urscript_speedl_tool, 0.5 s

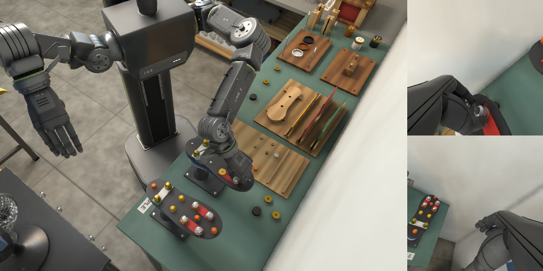R -284 538 362, 0 100 0, 52 0 -85, 81, tips 13 -10 103, 18 89 104, 3 90 105, -11 90 102, -24 88 86. L 114 817 388, 0 100 1, -84 0 54, 6, tips 13 -25 104, 13 -51 105, 5 -37 59, -8 -34 52, -18 -33 47. Base. Camera 1015, 1 83 55, 100 -2 0

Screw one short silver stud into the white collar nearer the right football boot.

speedl(in_tool([0.000, 0.000, 0.000, 0.00, 0.00, 0.00]), a=5) # right
rq_move(0) # right
set_thumb([0.000, 0.000, 0.000]) # right
set_index([0.000, 0.000, 0.000]) # right
set_middle([0.000, 0.000, 0.000]) # right
set_ring([0.000, 0.000, 0.000]) # right
set_little([0.000, 0.000, 0.000]) # right
speedl(in_tool([0.003, 0.001, 0.001, -0.01, 0.00, 1.79]), a=5) # left
rq_move(255) # left
set_thumb([-0.001, -0.005, -0.003]) # left
set_index([0.000, 0.004, -0.002]) # left
set_middle([0.000, 0.000, -0.005]) # left
set_ring([0.000, 0.000, -0.004]) # left
set_little([0.000, -0.001, -0.008]) # left
set_base([0.000, 0.000, 0.000])
